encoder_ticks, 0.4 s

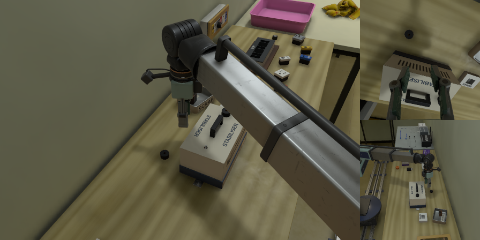R joints 30 99 183 183 0 -99 130, 759 -407 139, 0 -1 -100, 35 -94 0, 42. Torso joints 552. Camera 488 101 639, 37 -65 -67, -88 -47 -3
2386,3171,183,183,2044,925,3522,42,552

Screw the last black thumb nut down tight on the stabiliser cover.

2342,3130,187,187,2048,968,3343,42,552
